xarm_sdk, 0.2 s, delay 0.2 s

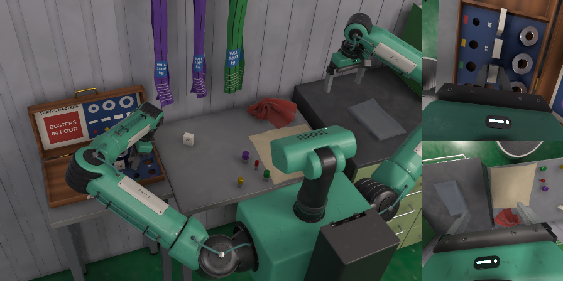R 442 -363 320, 0 0 -100, -1 100 0, 110. L 621 317 37, 1 35 -94, 100 -6 -1, 26. Base. Camera -528 555 1282, 65 -30 -70, -40 -92 3
right.set_servo_cartesian([441.9, -363.4, 319.6, -179.8, -0.2, -179.5])
right.set_gripper_position(850)
left.set_servo_cartesian([620.7, 316.6, 37.4, -179.5, -20.3, 86.5])
left.set_gripper_position(198)
base.move(0.0, 0.0, 0.0)

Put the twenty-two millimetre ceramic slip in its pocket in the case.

right.set_servo_cartesian([442.1, -363.4, 319.5, -179.8, -0.2, -179.5])
left.set_servo_cartesian([619.8, 307.5, 58.7, -179.5, -20.3, 86.4])
base.move(0.0, 0.2, 0.0)
